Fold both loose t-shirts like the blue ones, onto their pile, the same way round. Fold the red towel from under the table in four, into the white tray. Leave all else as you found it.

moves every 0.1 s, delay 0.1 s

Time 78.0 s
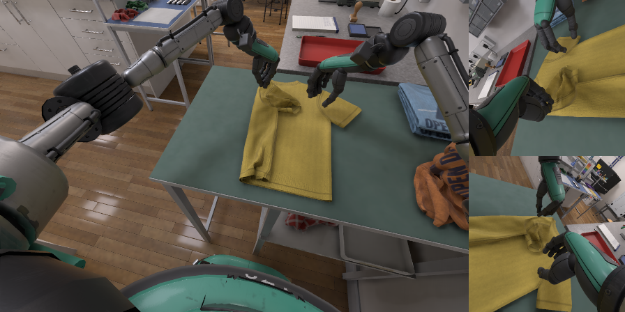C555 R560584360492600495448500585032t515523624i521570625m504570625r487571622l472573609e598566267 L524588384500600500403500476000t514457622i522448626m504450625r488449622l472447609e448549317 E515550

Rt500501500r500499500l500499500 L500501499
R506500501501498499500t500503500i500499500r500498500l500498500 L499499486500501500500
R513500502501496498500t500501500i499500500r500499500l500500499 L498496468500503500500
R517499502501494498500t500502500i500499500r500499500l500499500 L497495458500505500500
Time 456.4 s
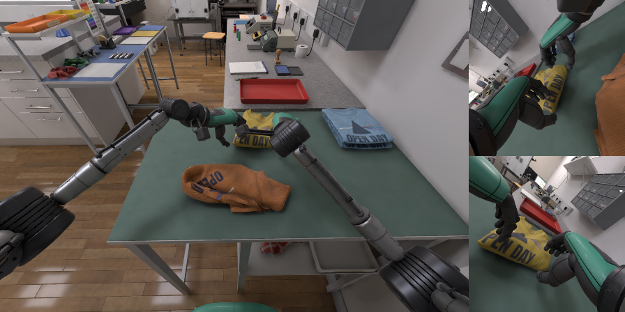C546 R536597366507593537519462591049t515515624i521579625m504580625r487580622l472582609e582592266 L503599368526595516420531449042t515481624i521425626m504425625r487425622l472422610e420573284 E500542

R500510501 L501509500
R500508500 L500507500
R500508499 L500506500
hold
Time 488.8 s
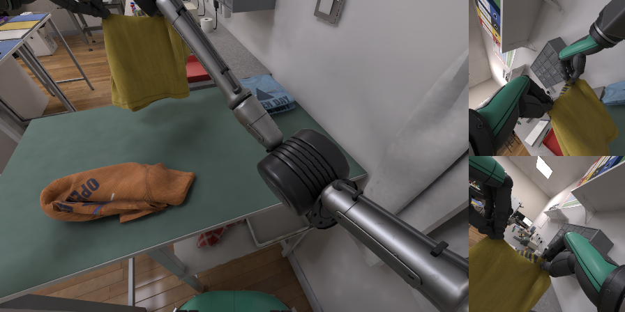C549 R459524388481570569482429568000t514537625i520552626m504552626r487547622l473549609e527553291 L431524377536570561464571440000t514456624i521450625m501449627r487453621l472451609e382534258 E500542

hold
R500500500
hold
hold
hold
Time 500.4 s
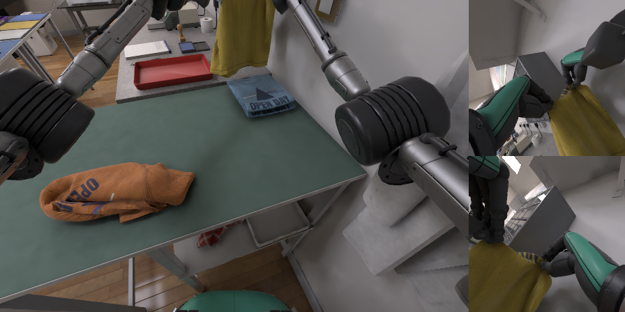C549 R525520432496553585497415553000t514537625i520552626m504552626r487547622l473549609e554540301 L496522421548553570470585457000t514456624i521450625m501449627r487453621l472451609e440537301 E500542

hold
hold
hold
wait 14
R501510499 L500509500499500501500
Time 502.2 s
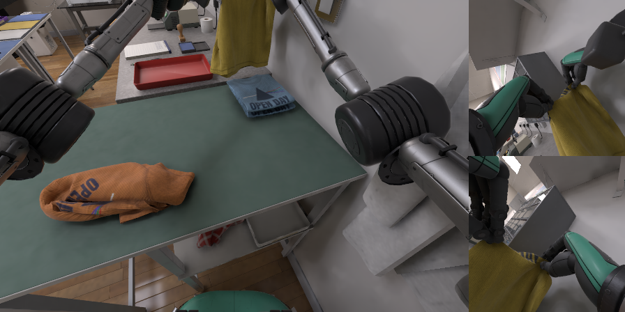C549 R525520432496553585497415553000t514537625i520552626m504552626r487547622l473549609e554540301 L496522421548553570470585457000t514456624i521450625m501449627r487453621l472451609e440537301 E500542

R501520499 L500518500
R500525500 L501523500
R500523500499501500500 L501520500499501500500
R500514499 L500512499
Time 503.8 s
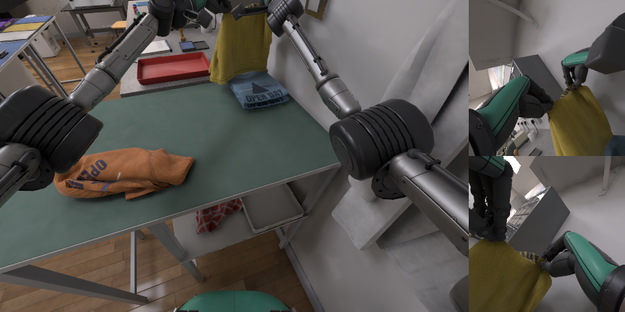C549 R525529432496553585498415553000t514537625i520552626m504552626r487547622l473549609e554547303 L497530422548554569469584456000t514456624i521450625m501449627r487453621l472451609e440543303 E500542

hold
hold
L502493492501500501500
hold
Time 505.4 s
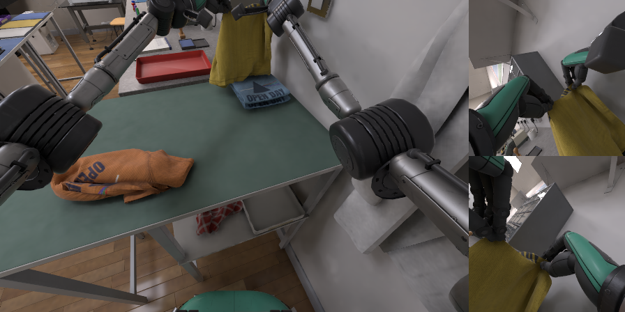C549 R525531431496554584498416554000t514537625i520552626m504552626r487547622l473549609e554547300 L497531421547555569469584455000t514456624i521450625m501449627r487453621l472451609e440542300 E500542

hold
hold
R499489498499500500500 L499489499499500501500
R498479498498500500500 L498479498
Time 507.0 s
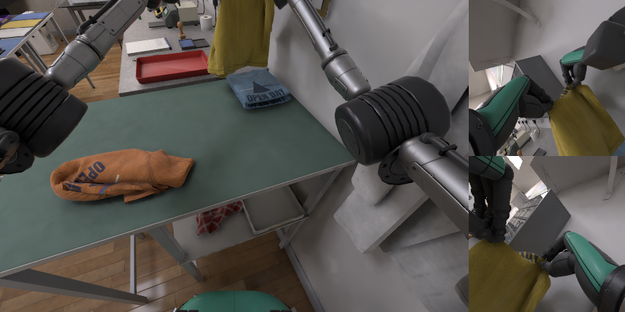C549 R524520430496557582498418557000t514537625i520552626m504552626r487547622l473549609e554540301 L496521421546558568467582453000t514456624i521450625m501449627r487453621l472451609e439534301 E500542

B495517507
B492529513
B490537516
B489540517
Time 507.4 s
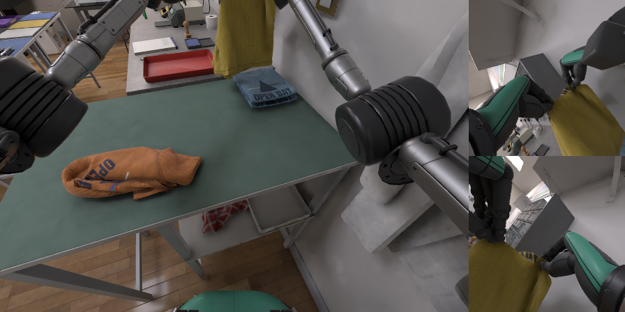C549 R524520430496557582498418557000t514537625i520552626m504552626r487547622l473549609e550540301 L496521421546558567467582453000t514456624i521450625m501449627r487453621l472451609e435534300 E500542

B490536516
B492527512
B496514506
hold
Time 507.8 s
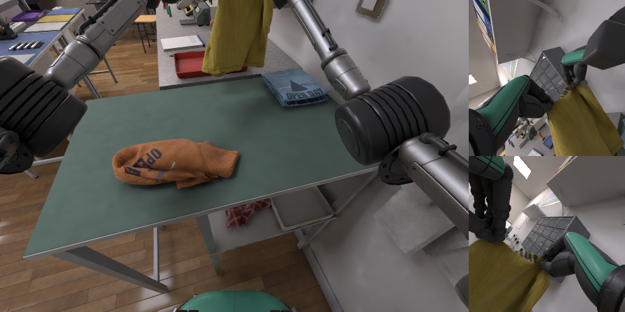C549 R524520430497557582497418557000t514537625i520552626m504552626r487547622l473549609e556540301 L496521421546557568468582453000t514456624i521450625m501449627r487453621l472451609e440535301 E500542

hold
hold
hold
hold
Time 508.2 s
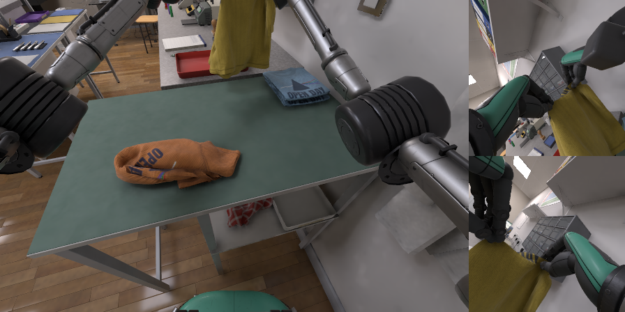C549 R524520430496558582498418558000t514537625i520552626m504552626r487547622l473549609e553540301 L496521421546558567467582453000t514456624i521450625m501449627r487453621l472451609e438534301 E500542

hold
hold
hold
hold
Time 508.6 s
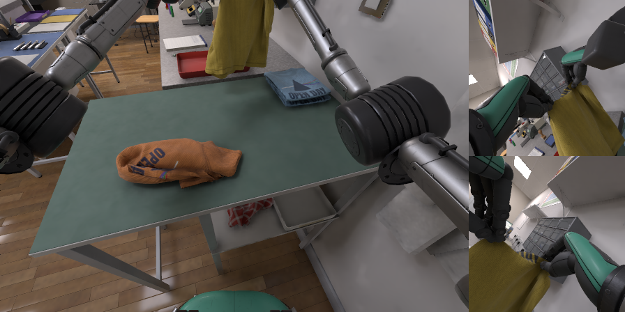C549 R524520430496557582498418557000t514537625i520552626m504552626r487547622l473549609e554540301 L496521421546558568467582453000t514456624i521450625m501449627r487453621l472451609e439534301 E500542

hold
hold
hold
hold
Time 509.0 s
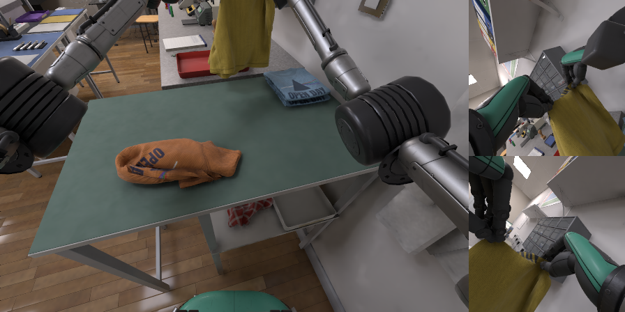C549 R524520430496557582498418557000t514537625i520552626m504552626r487547622l473549609e554540301 L496521421546558568467582453000t514456624i521450625m501449627r487453621l472451609e439534301 E500542

hold
hold
R500502487498499500500 L498502488498502501500
R499504473495497500500 L497505477496504503500
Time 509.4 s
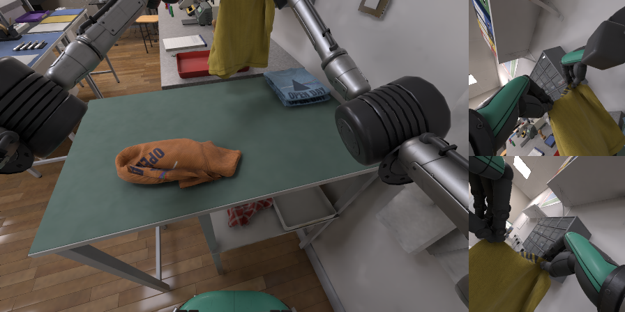C549 R524520430496557582498418557000t514537625i520552626m504552626r487547622l473549609e554540301 L496521421546558568467582453000t514456624i521450625m501449627r487453621l472451609e439534301 E500542

R498506467494496499500e525529494 L496507472496504503500
R498507469495496499500e527520494 L497508472496504503500
R499518479495497499500e520516494 L498517481496503503500
R499528491496499500500e510516494 L500527492497502502500
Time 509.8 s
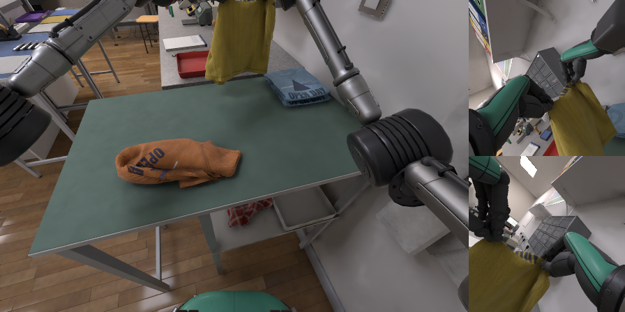C549 R524523418493563577494422563000t514537625i520552626m504552626r487547622l473549609e564551299 L494524410547563562461578450000t514456624i521450625m501449627r487453621l472451609e425536298 E500542

R499533497497500500500 L500532497498501501500
R500532496497500500500e508515494 L500530496498500501500
R503523487497500500500e514514492 L503521487497500502500
R506514476496500499500 L507514476496500503500
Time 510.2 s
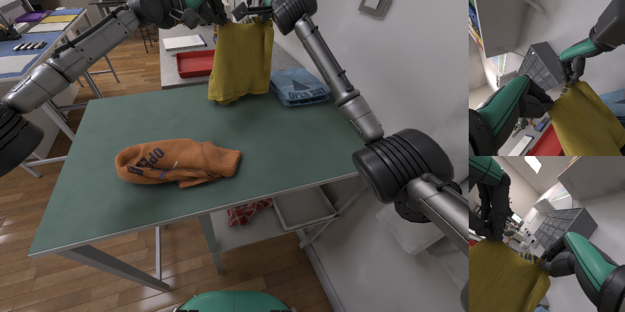C549 R524537414493567574493426567000t514537625i520552626m504552626r487547622l473549609e570560295 L495538406546567558459574447000t514456624i521450625m501449627r487453621l472451609e419541295 E500542

R508510471495500499500 L508510471496500503500
R507510474495500500500 L507510473497500503500
R504507485 L504507485
L501503496
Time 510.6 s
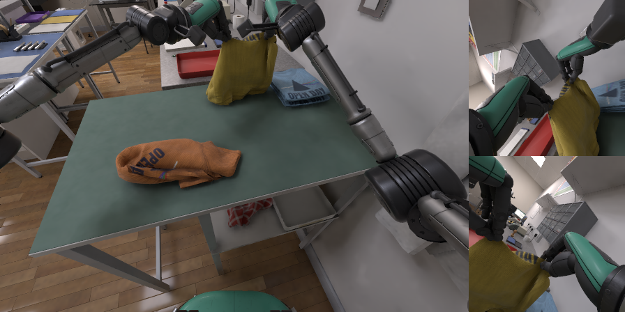C549 R526542404493571570493430571000t514537625i520552626m504552626r487547622l473549609e575565292 L497543397543571556456570444000t514456624i521450625m501449627r487453621l472451609e414541293 E500542

L500500500499501500500
hold
R500499499
hold
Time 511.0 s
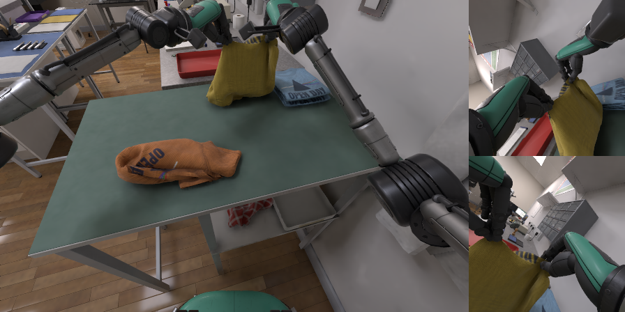C549 R527543403493572569493430572000t514537625i520552626m504552626r487547622l473549609e576566291 L497543395543572554455570444000t514456624i521450625m501449627r487453621l472451609e413541292 E500542

hold
hold
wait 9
Re496503500
Re487509498
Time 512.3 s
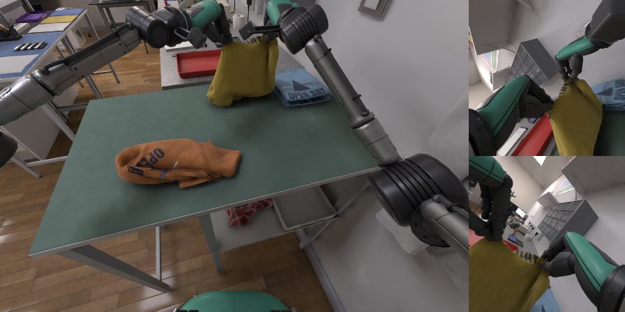C549 R527543403493572569493430572000t514537625i520552626m504552626r487547622l473549609e576566291 L497543395543572554455570444000t514456624i521450625m501449627r487453621l472451609e413541292 E500542

Re478514497
Re474514496
Re473513495 L500500499
Re481508497
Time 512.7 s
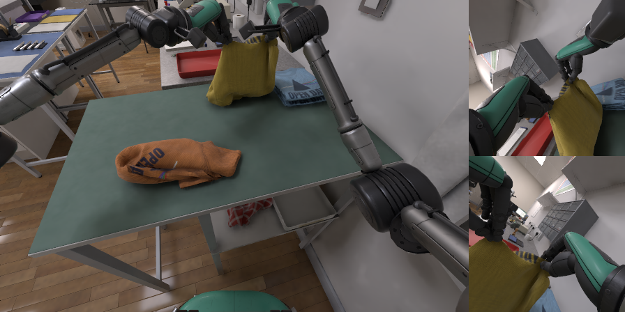C549 R527543403493572569493431572000t514537625i520552626m504552626r487547622l473549609e565572289 L498543395543572554455570444000t514456624i521450625m501449627r487453621l472451609e413541292 E500542

hold
hold
hold
hold
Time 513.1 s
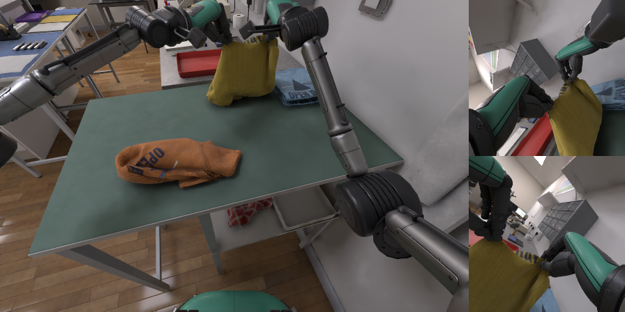C549 R527543403493572569493431572000t514537625i520552626m504552626r487547622l473549609e563573289 L498543395543572554455570444000t514456624i521450625m501449627r487453621l472451609e413541292 E500542

hold
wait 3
R503506488498500499500e514504495 L504507488499500501500
R506514477496499499500e527508490 L507514477497500502500
R508517472495499500500e525512487 L508516472496500503500
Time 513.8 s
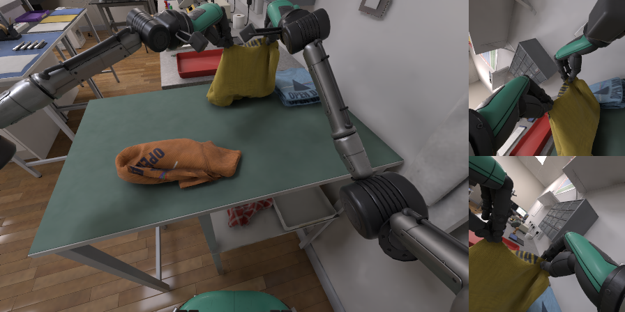C549 R528545400494573568492432573000t514537625i520552626m504552626r487547622l473549609e566574288 L499546392543573553454568443000t514456624i521450625m501449627r487453621l472451609e413542291 E500542

R508517472495500500500e517515485 L508515472496500503500
R507517473495500499500 L508517473496501503500
R506516475495500499500 L507516475497501503500
R504510484497500500500 L504509484
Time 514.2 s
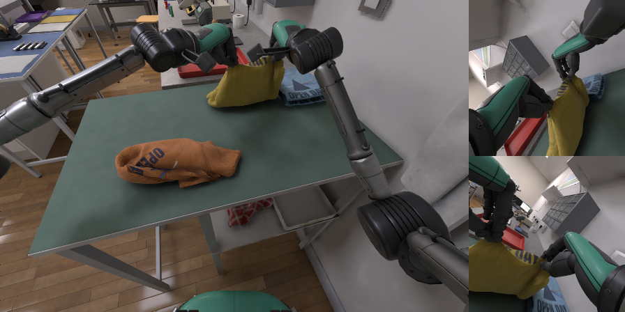C549 R531553388494578563492437577000t514537625i520552626m504552626r487547622l473549609e574580282 L502553380539578549451563440000t514456624i521450625m501449627r487453621l472451609e409547288 E500542

hold
hold
hold
R500500500
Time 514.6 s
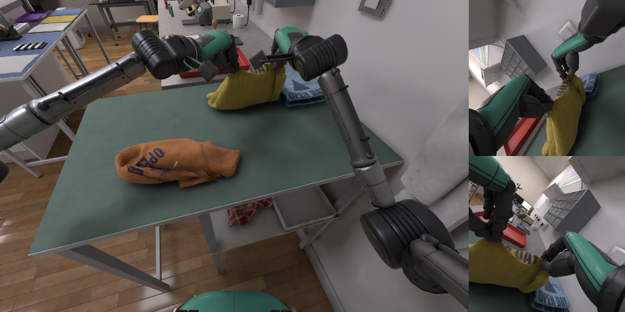C549 R532554385494579561492438578000t514537625i520552626m504552626r487547622l473549609e576582279 L503555377539578548451562439000t514456624i521450625m501449627r487453621l472451609e408548287 E500542

hold
R500500499
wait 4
R502509491498500500500 L503509491498500501500
R505518483496500500500 L505518483496500502500
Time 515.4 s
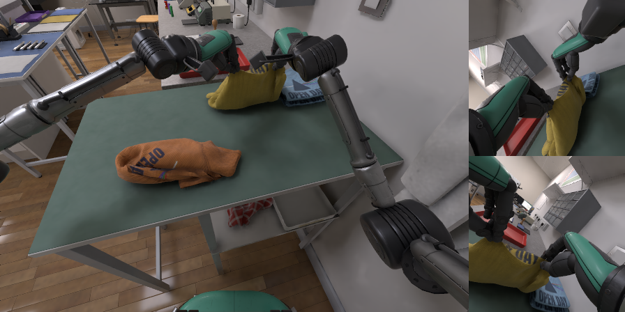C549 R532555385494579561492439578000t514537625i520552626m504552626r487547622l473549609e576582279 L503555377539579548450562439000t514456624i521450625m501449627r487453621l472451609e408548287 E500542

R506521480495500499500 L506521479496500503500
R505520480495500499500 L506520479497500503500e497505496
R505520480495500500500 L506521480497500503500
R506521480495500500500 L506521480496500503500
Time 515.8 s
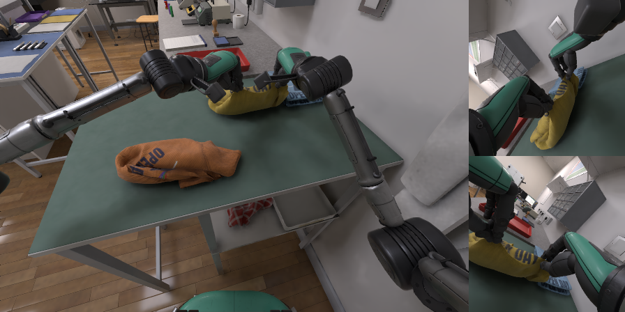C549 R534565375494584555492445583000t514537625i520552626m504552626r487547622l473549609e580588271 L506566367535583543448556435000t514456624i521450625m501449627r487453621l472451609e406552284 E500542

R506524480495500499500 L506524479495500504500
R506526479494500499500 L506526479495500505500
R506526479494500499500 L507527479495500505500
R506526480494500499500 L507526480494500504500
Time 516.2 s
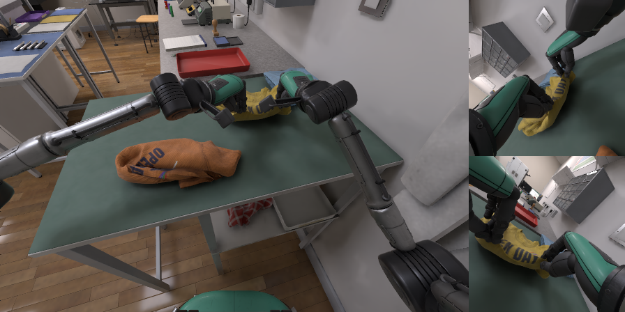C549 R537575366495587549491451587000t514537625i520552626m504552626r487547622l473549609e583591264 L508576359530588538445548432000t514456624i521450625m501449627r487453621l472451609e406555283 E500542

R504524486495500500500 L505524485495501503500
R502521492495500500500 L503521492496501503500
R501512497 L501513497
R500504499
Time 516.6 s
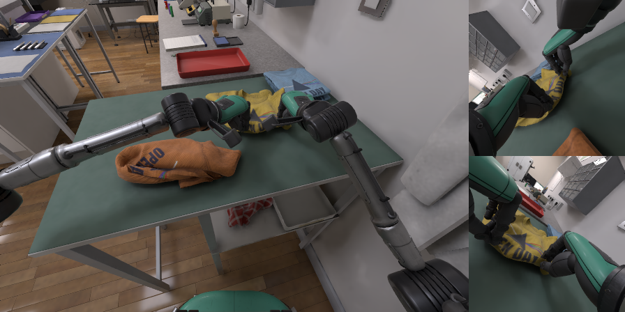C549 R538585361496591542491458590000t514537625i520552626m504552626r487547622l473549609e585594257 L510586353526591532442541429000t514456624i521450625m501449627r487453621l472451609e407559282 E500542

hold
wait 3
Rt504531486i499482492m501493496r500502500l499501500 Lt504474487i498515493m504510494r500498501l500498501
Rt502516493i500494497m500501498r500507500l499505500 Lt502490495i499503498m503501497r500492501l499493501
Rt501498498i501508499m500510499r499519502l499514501 Lt501509499i500490500m501492497r499485501l499487501
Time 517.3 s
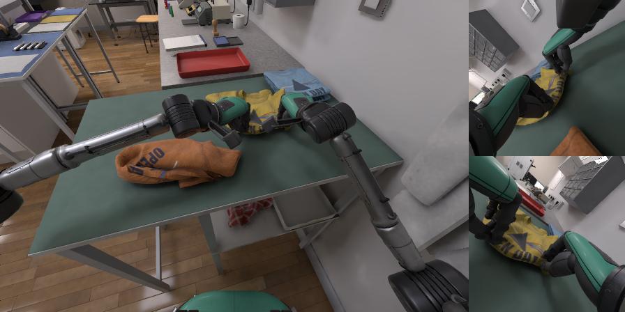C549 R538586361496591542491458590000t514537625i520552626m504552626r487547622l473549609e585594257 L510586353526591531442541429000t515456624i522451625m502449627r487453621l472451609e407559282 E500542

Rt501491499i501512499m500511499r500513500l500515500 Lt499516501i498486500m500492497r500484500l501484500
Rt501488500i500513499m500512500r501507499 Lt500518501i500488500m500487499
Rt500491501m500506501r501504499l501506499 Lt500510501i500492500m500491501l501494499
Rt500497501i500503500l500504500 Lm500495501
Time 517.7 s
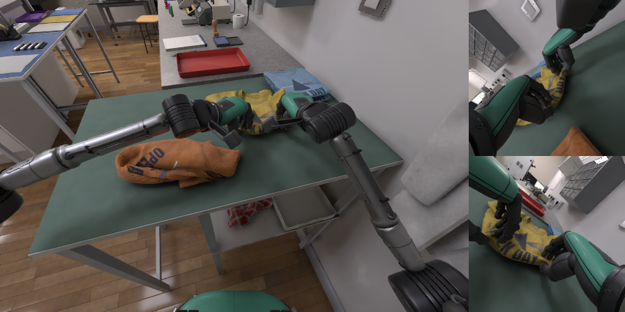C549 R538586361496591542491458590018t515531624i521563625m504563624r487562622l472564610e585594257 L510586353526591531442541429015t515469624i521437626m504439624r487436622l472434610e407559282 E500542

Rt500500501i500499501r500503500l500502500 Lr500499500l500499500
Rt500501500m500499500
Ri500499500
hold
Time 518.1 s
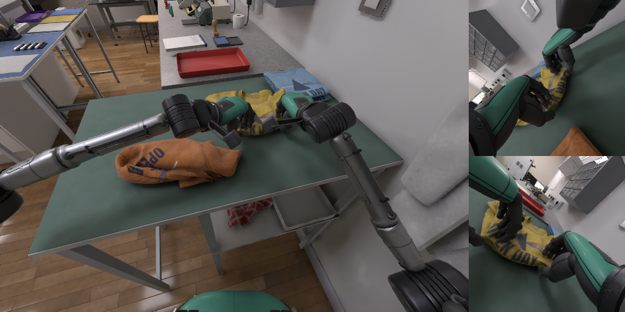C549 R538586361496591542491458590023t515528624i521566626m504566625r488566622l472568609e585594257 L510586353526591531442541429023t515472624i521434625m504434625r487434622l472432609e407559282 E500542

hold
R501489499 L499489498
R502471498 L497471496
R503463499499499500500t500496500i500504500m500504500r500504500l500504500 L489464497499498501500t500503500i500496500m500496500r500496500l500496500e492478503
R504470502497497499500 L478471502495496504500e490476502
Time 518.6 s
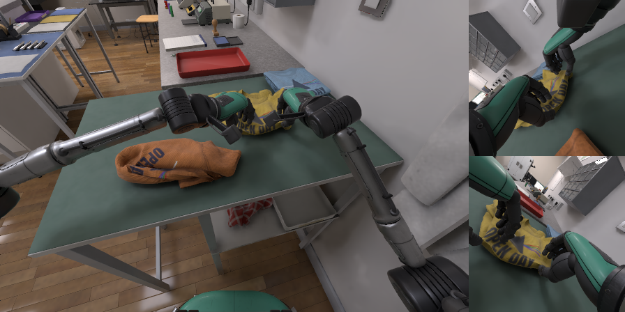C549 R539580361496591542491458590022t515528624i521565625m504565625r488566622l472568609e585592259 L509580352526591532442541429023t515472624i521434625m504434625r487434622l473432609e406557283 E500542

R504477504497496499500 L472477506493495505500m500497500e491478500
R504480505496495500500t500499500 L470479508492495506500
R505479505496495500500 L470478508492495506500
R505480505496496499500 L470479508493495506500
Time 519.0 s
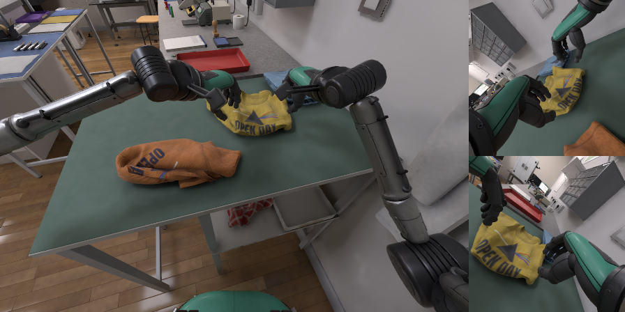C549 R540569362494593538485462591030t515524624i521569625m504569625r488570622l472571609e586587268 L498570354518595525445531422030t515475624i522431625m504431625r487430622l473428609e402547283 E500542

R505482507497496499500 L470483510494495505500
R505485510498496500500 L469491514495495503500
R506488511498497500500 L468498517495495503500
R507489512499497500500 L468500518496496503500
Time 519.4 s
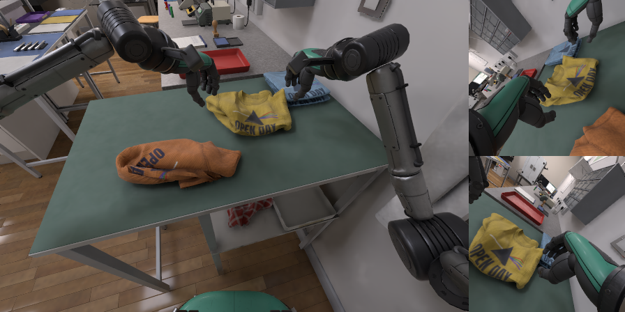C549 R542562365493594533479467592030t515524624i521569625m504569625r488570622l472571609e586581275 L484563359510598517450519416030t515475624i522430625m504430625r487430622l473428609e400542282 E500542

R507488512499497500500 L469500517496496502500
R507488512499497500500 L469500517496495502500
R505490509499498500500 L476499513497496502500
L488499506
